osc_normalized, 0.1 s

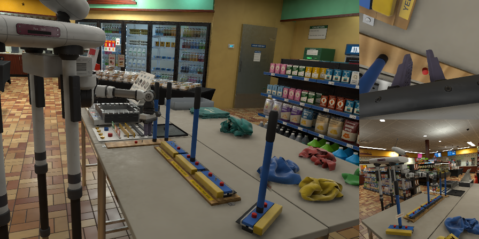R 688 40 92, -1 0 -100, -98 -20 1, 27. Base. Camera -419 -1160 583, 73 64 -24, 66 -74 6

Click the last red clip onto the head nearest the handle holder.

[-0.016, 0.112, -0.016, 0.001, 0.003, 0.156, 0.51, 0.000, 0.000, 0.000]
